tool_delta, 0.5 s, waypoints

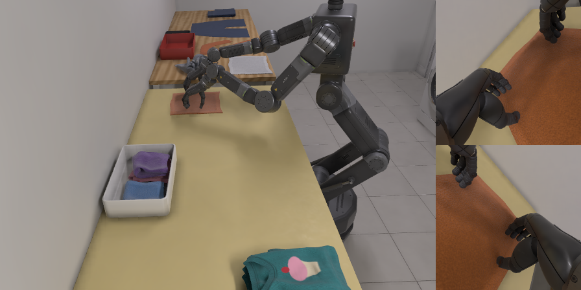R -149 793 1826, -7 100 0, -95 -7 -29, 49, tips 15 15 125, 21 79 125, 4 79 125, -13 79 122, -27 82 109. L -139 793 1648, -7 100 0, 98 7 -20, 50, tips 15 -15 124, 21 -79 125, 4 -79 125, -13 -80 122, -28 -82 109. Base. Camera 823, -1 53 85, 100 3 0

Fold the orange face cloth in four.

R500498499500500500501t500500500i500499500r500499500l500499500 L500500500500500500499t500500500i500500500m500500500r500500500l500501500 B500500500
